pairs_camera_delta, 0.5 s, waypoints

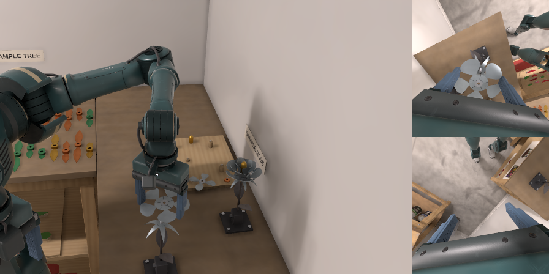R -302 212 657, -6 83 55, 48 -46 75, 110. L -100 151 968, -6 83 55, -91 -27 31, 87. Base. Camera 1800, 6 -83 -55

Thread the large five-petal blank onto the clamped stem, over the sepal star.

R: position x=-1 y=+0 z=+0 rotation rx=+0.0 ry=+0.0 rz=-0.1 | L: position x=-6 y=+18 z=+1 rotation rx=-2.7 ry=-1.5 rz=+2.0 grip=-9 | base forward=+0 left=+0 turn_left=+0.0
